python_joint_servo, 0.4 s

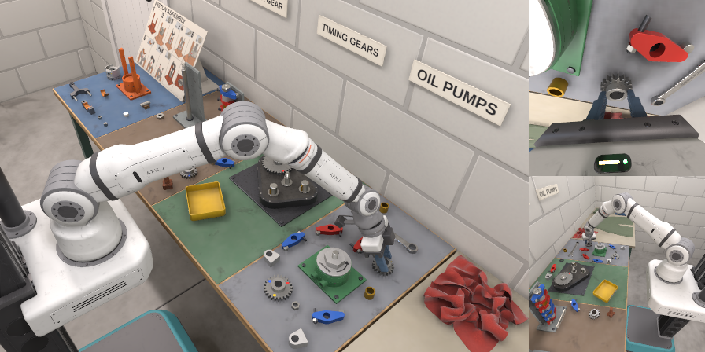R joints 29 64 71 -30 25 54, 695 -406 33, 23 -37 -90, 85 53 0, 37. Torso joints 558. Base. Camera 0 -792 1009, 43 59 -68, 81 -58 1
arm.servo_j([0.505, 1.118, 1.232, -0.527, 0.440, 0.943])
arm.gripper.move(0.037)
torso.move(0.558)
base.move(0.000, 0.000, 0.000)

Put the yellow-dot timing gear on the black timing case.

arm.servo_j([0.496, 1.003, 1.303, -0.458, 0.461, 0.762])
arm.gripper.move(0.028)
